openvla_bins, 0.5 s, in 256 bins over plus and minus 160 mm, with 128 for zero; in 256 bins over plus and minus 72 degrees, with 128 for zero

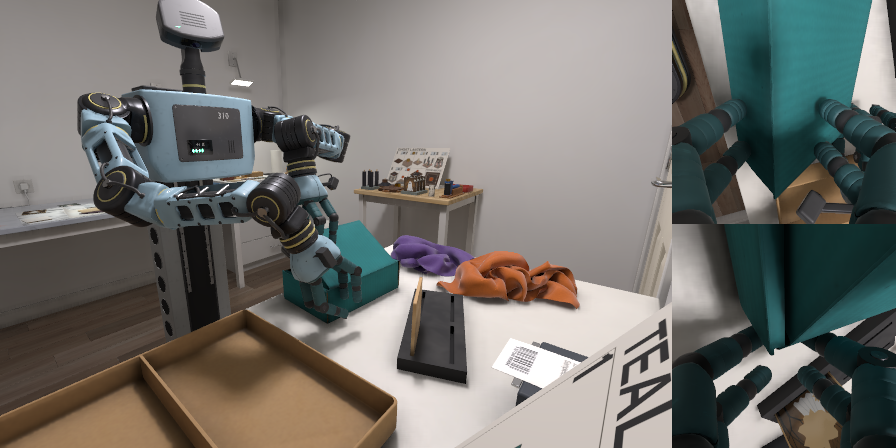R 12 139 577, 49 80 34, 65 -60 47, 19, tips 18 -18 131, 19 18 131, -19 19 131, -19 -18 131. L -44 34 678, 17 98 8, 66 -6 -75, 51, tips 19 33 131, 19 -35 131, -19 -35 131, -19 32 131. Base. Camera 331, -1 -97 -25

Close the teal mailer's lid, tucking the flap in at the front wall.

128 128 128 128 128 128 46 128 128 128 128 129 128 128 128 128 128 128 128 124 148 138 119 130 120 111 128 128 128 128 129 128 128 129 128 128 128 128 128 128 128
